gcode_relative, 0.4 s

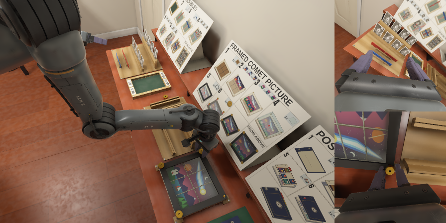R 330 -468 36, 0 0 -100, 14 99 0, 31. L 394 327 172, 80 -26 -53, -8 -94 34, 94. Base. Camera -54 -654 807, 44 45 -78, 71 -70 -1

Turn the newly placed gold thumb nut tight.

T1 G91 G1 X-0.2 Y0.3 Z-0.2 A0.0 B-0.1 C47.8 S30.6
